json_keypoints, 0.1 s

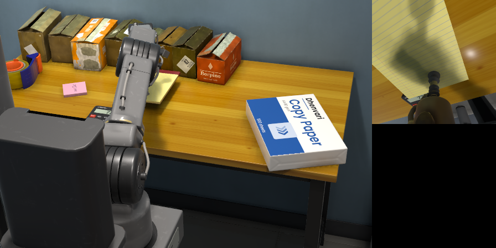R 689 176 50, 0 0 -100, -21 -98 0, 0. Base. Camera -871 -466 1001, 80 26 -54, 30 -95 -3
{"arm": {"points": [689.2, 176.3, 170.1, 691.0, 185.7, 50.1, 686.8, 166.1, 50.2]}, "base": [0.0, 0.0, 0.000]}

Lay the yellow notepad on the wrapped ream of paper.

{"arm": {"points": [681.5, 137.0, 197.2, 683.0, 146.4, 77.2, 679.3, 126.7, 77.2]}, "base": [0.0, -0.2, 0.000]}
